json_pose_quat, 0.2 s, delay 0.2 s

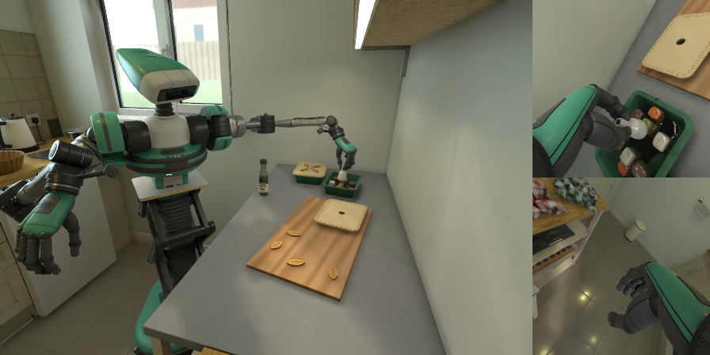R 520 -349 177, 0 -1 -100, 78 -63 0, 40, tips 15 19 124, 21 74 125, 4 74 126, -12 75 122, -27 77 109. L 335 711 127, 0 0 -100, -100 -8 0, 8, tips 16 -33 124, 24 -55 125, 7 -57 125, -10 -43 56, -22 -42 51. Base. Camera 1139 -245 540, -78 51 -36, 55 84 0
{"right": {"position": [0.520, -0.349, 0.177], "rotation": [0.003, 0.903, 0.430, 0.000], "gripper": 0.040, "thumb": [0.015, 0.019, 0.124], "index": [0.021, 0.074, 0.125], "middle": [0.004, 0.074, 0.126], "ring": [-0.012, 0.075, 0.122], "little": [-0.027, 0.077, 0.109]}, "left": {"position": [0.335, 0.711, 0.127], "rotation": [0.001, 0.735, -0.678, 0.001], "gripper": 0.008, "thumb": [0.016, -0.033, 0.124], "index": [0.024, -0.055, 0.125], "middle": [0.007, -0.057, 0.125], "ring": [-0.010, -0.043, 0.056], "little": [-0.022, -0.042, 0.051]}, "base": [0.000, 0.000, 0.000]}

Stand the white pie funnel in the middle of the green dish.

{"right": {"index": [0.021, 0.074, 0.126], "ring": [-0.012, 0.075, 0.121], "little": [-0.028, 0.077, 0.109]}, "left": {"position": [0.321, 0.731, 0.127], "rotation": [-0.002, 0.716, -0.698, -0.002], "gripper": 0.000, "thumb": [0.015, -0.041, 0.122], "index": [0.023, -0.051, 0.124], "middle": [0.006, -0.051, 0.122], "ring": [-0.010, -0.043, 0.055]}}
